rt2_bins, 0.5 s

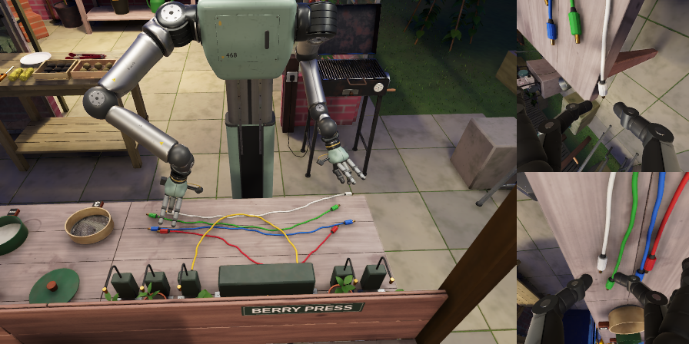R 347 -310 61, -1 -34 -94, 100 -1 0, 29, tips 0 -24 145, 23 102 129, 0 23 147, -23 101 131. L 226 388 40, 53 34 -78, -74 -27 -62, 29, tips 0 24 145, 23 -102 129, 0 -23 147, -23 -103 129. Base. Camera 1210 1 1037, -73 2 -69, 3 100 -1

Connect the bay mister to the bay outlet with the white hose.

0 128 127 105 128 128 123 197 128 128 128 128 128 128 128 128 128 128 128 128 147 132 110 124 126 126 197 128 128 128 128 128 128 128 128 128 128 128 128 128 128 128
